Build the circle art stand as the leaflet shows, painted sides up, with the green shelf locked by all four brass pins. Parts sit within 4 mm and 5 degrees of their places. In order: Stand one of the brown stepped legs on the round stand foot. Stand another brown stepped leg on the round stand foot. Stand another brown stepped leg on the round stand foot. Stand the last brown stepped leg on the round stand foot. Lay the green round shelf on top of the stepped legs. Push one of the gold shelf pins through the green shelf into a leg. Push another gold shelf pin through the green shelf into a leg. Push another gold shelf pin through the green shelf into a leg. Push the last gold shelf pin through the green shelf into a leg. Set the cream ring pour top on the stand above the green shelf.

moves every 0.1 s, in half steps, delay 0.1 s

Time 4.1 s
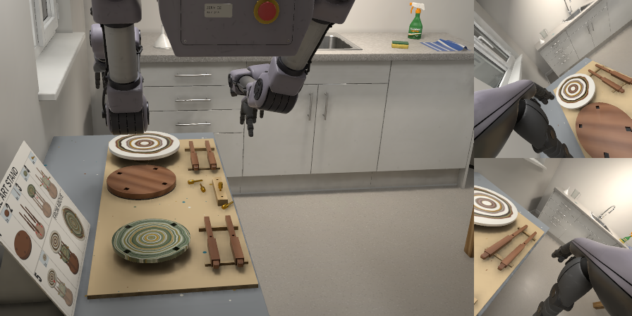C524 R514659689500600500485500599096t515488623i526605624m505606625r484606622l460602603e527599586 L414627656500600500515500401096t515512623i526395624m505394625r484394622l460398603e441606560

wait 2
Rr501490501l500498501
Rr504458494l505476507
Rr505437467l511447495
Rr503450447l512441467
Rr501479458l507463454
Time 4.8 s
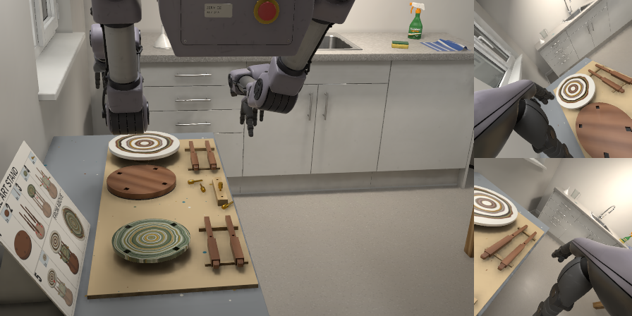C524 R514659689500600500485500599096t515488623i526605624m505606625r488561613l466573609e527599586 L414627656500600500515500401096t515512623i526395624m505394625r484394622l460398603e441606560

Rr500498478l501491467
Rr500500492l499502486
Rr500500496l500501494
R504504499
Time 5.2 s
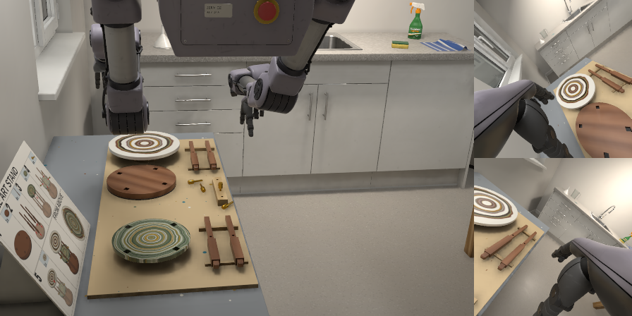C524 R514659689500600500485500599096t515488623i526605624m505606625r489540567l473538563e527599586 L414627656500600500515500401096t515512623i526395624m505394625r484394622l460398603e441606560

R521516493501504499500
R555540482503510497500
R594564467504516496500
R626582448506520494500
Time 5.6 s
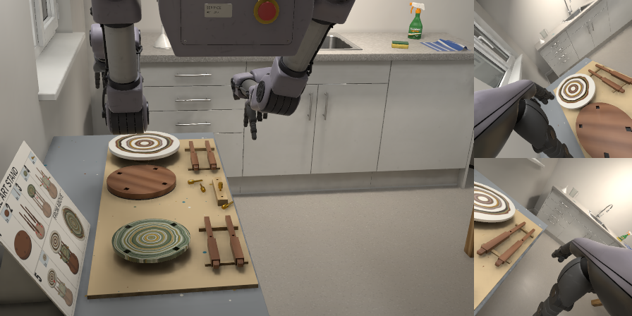C524 R519663687501600501488499599096t515488623i526605624m505606625r489540566l473538560e530601584 L414626656500600500515500401096t515512623i526395624m505394625r484394622l460398603e441606560

R652590431509520492500
R677596409510520490500
R691586392513516490500
R690570379514512492500
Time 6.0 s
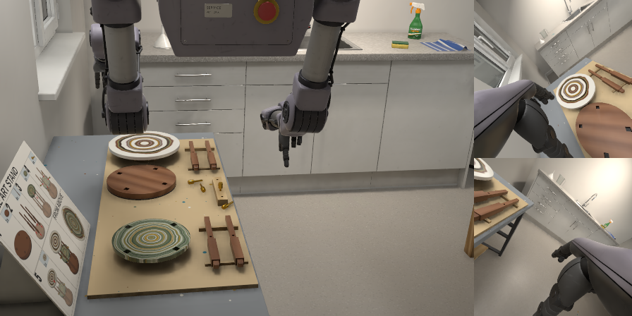C524 R550681673507600506502494600096t515488623i526605624m505606625r489540566l473537560e547608570 L414627656500600500515500401096t515512623i526395624m505394625r484394622l460398603e441607560

R687552368513506493500
R673534362510498496500
R652514369507492499500
R631502373503488503500
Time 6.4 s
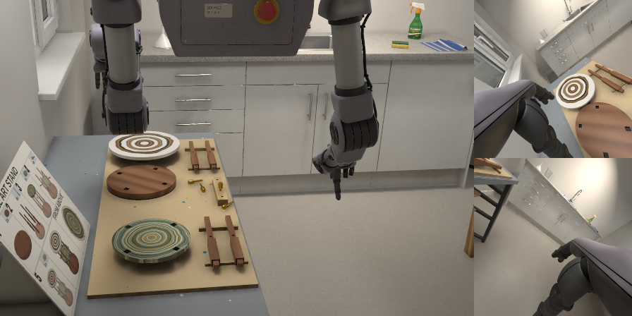C524 R588692647512598514506485599096t515488623i526605624m505606625r489540566l473537560e573608548 L414627655500600500515500401096t515512623i526395624m505394625r484394622l460398603e441606560

R607492383499486507500
R580484401497486508500
R560484415494486508500
R540486438493488507500
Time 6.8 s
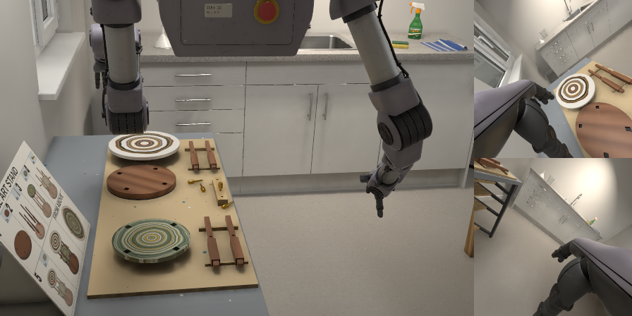C524 R612691620506599515496485599096t515488623i526605624m505606625r489540566l473537560e597595529 L414627655500600500515500401096t515512623i526395624m505394625r484394622l460398603e441606560

R523492458494492506500
R511496480
hold
R500500500
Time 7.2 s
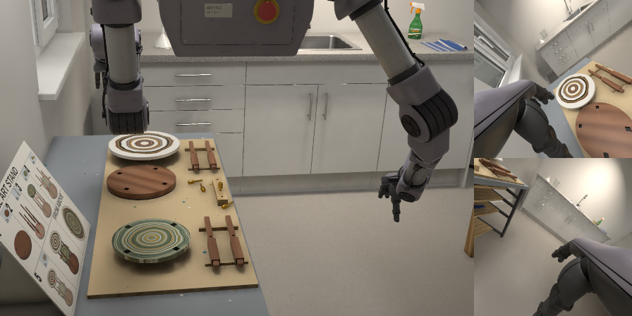C524 R616689613502599512492488599096t515488623i526605624m505606625r489540566l473537560e601591527 L414627655500600500515500401096t515512623i526395624m505394625r484394622l460398603e441606560

hold
hold
R509488483497498506500t500503501i500497501m500497500 L510494479499502493500
R517476463496494513500t500507501i499493501m500493500 L520488458497506486500
R530464442493494518500t500509501i499491501m500490500 L531482438494508480500
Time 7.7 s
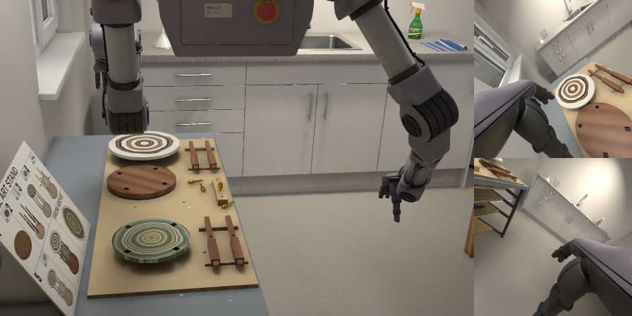C524 R616688612501599512492488599096t515488623i526605625m505606625r489540566l473537560e602590526 L415626654501600500514499401096t515512623i526395624m505394625r484394622l460398603e440607559

R533458437490494521500t500510500i499490500m500489500 L536478431494510477500
R534454435487492524500t500510500i499491500m500489500 L539476428494510477500
R533456437486492523500t500511500i499490500m500490500 L539480428494510477500
R527460445486494520500t500511500i499490500m500490500 L534480438493508479500
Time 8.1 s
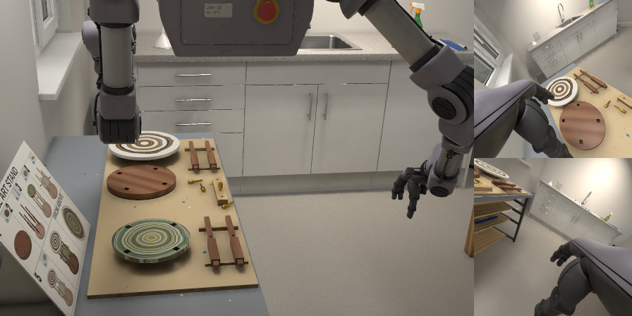C524 R622680599486599504488494599076t515501624i525592626m505592625r489540566l473537560e614577522 L422622640516599496508495400096t515512623i526395624m505394625r484394622l460398603e437609549

R519466456489496517500t500511500i499490500m500489500 L527484448493508484500
R510480476t500511500i499490500m500489500 L516490470496504490500
R504494490497498503500t500510500i499490500m500489500 L506496489
Rt500510500i499495500m500495500 L500498500
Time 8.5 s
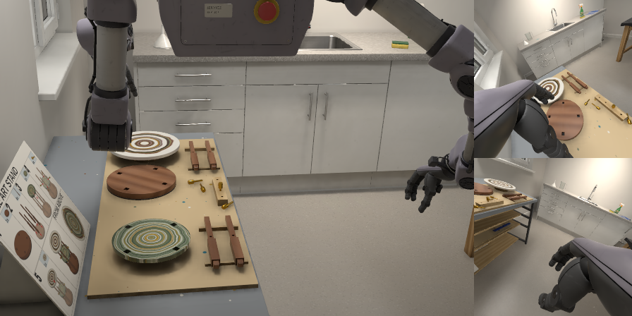C524 R626673589475597497485500599049t515515624i523579626m505579625r489540566l473537560e622566522 L428619630526596491502491400096t515512623i526395624m505394625r484394622l460398603e434609542

Rt500502500i499494500m500495500
Rt500503500m500496500
Rt500502499i500497499m500498499 B500500501
Rt501514497i499493498m500494498r500500498l500500498 B500498506
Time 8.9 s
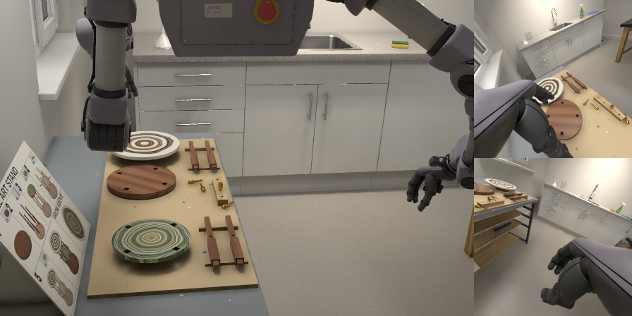C524 R626673589475597496485500599034t515522624i523571626m505571625r489540566l473537560e622566522 L428618629527596491502490401096t515512623i526395624m505394625r484394622l460398603e433609542

Rt500501500i500500499m500499500r500500499l500500499 B500496513
Rt500504500i500498500m500498500 B501495521
Rt499494501i500503501m500502501r500500501l500500501 B501493527
B502491534
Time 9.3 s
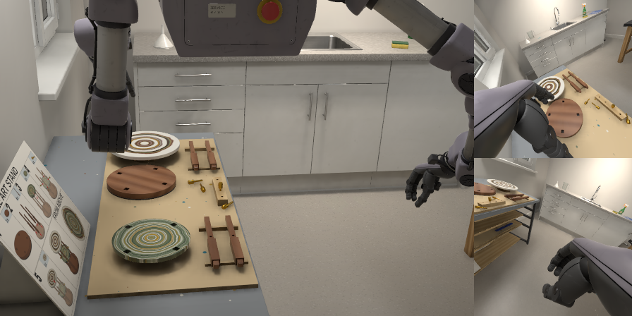C524 R626673594475597495481500598025t515528624i522568625m505568625r489540565l473537559e623566526 L427619627527596492505490401096t515512623i526395624m505394625r484394622l460398603e434609540

B502489541
B502488547
B502487553
B503485558
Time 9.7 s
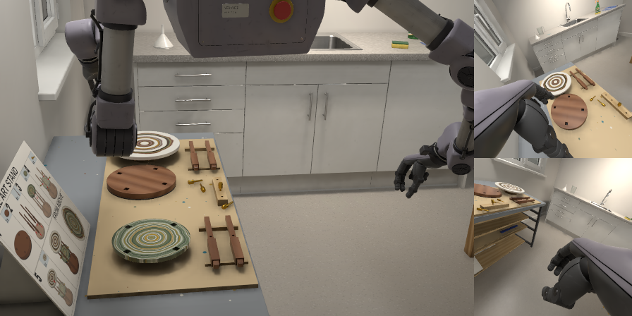C524 R621673612476597492469500595030t515524624i522569625m505569625r489540566l473538560e628566547 L419618619528596496518490402096t515512623i526395624m505394625r484394622l460398603e439609532

B503484564
B504482569
B504481573
B504480577
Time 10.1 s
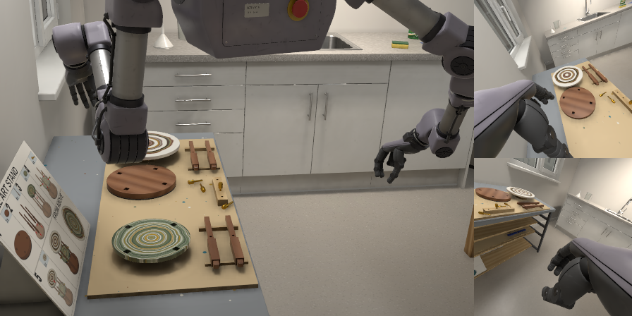C524 R611673636478597487451500587030t515524624i522569625m505569625r489540566l473538560e630566575 L411618605528596501536490407096t515512623i526395624m505394625r484394622l460398603e448609523

B504480581
B504479583
B505478586
B505477588
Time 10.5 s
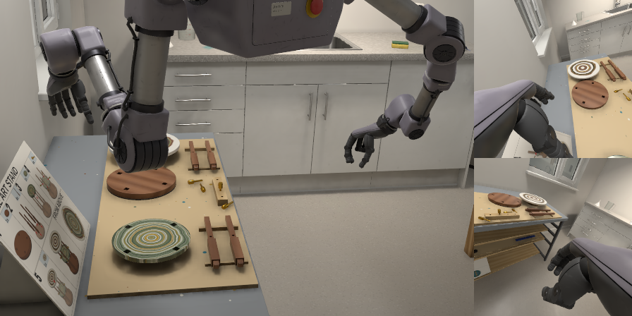C524 R595673659481597483435500576030t515524624i522569625m505569625r489540566l473538560e627566599 L406618588527596507554490417096t515512623i526395624m505394625r484394622l460398603e456609516

B505478587
B505478588
B505478588
B505477589
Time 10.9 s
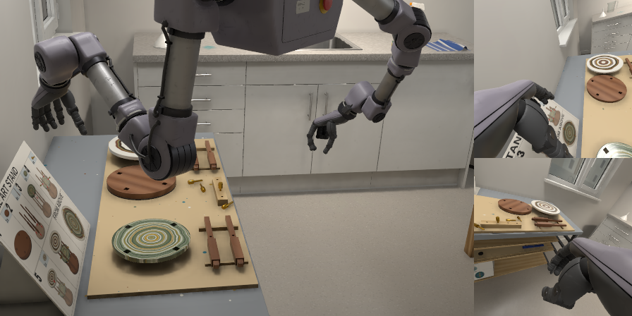C524 R569673683486597479418500557030t515524624i522569625m505569625r489540566l473538560e615566633 L404618567525596514574490433096t515512623i526395624m505394625r484394622l460398603e471609510

B504478586
R500500500 B504479584
B504479581
B504480579
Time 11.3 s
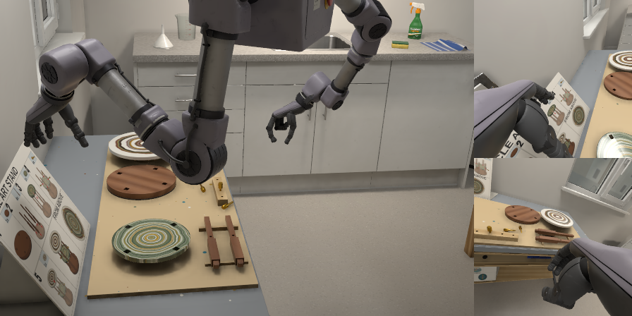C524 R534673701492597476405500532030t515524624i522569625m505569625r489540566l473538560e589566669 L408618543520596520589490456096t515512623i526395624m505394625r484394622l460398603e490609507

B504481576
B504482572
B504482568
B503484563
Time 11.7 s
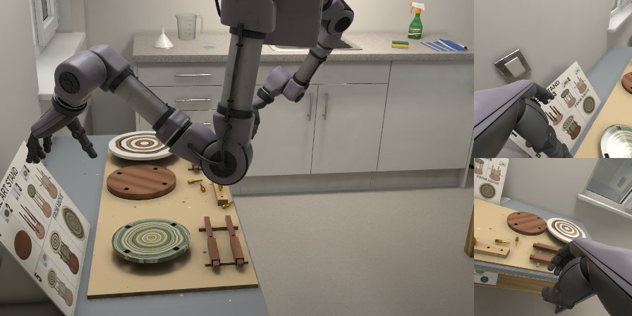C524 R508673707497597475401500513030t515524624i522569625m505569625r489540566l473538560e572566684 L415618528516596523596490474096t515512623i526395624m505394625r484394622l460398603e500609508

B502486556
B502487551
B502488544
B502490539
